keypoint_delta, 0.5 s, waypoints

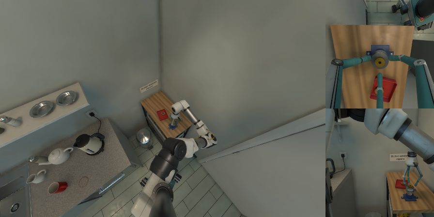R 117 1081 497, 0 100 1, -99 0 -12, 55, tips 0 -34 199, 29 17 199, -29 18 199. Base. Camera 1198, 0 85 52, 100 0 0

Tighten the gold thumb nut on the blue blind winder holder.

R495423463511479583511501550t500500500i500500500m500499500 B500500500
